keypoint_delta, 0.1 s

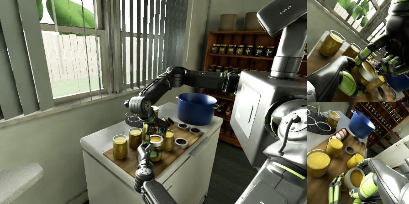R 24 412 644, 0 100 0, 71 0 70, 65, tips 15 8 124, 23 88 125, 6 88 125, -10 43 56, -22 42 51. L 26 462 646, 61 20 77, 78 0 -62, 59, tips 15 -10 124, 21 -84 125, 4 -85 125, -12 -85 122, -27 -81 109. Base. Camera 527, 1 34 94, 100 -4 0

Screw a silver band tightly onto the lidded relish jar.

R501505501499499521496500476t502528496i499485499m500487499r500500500l500500500 L500500500489500509512501491t500463491i499520497m500512498r500506500l500502500 B500500500
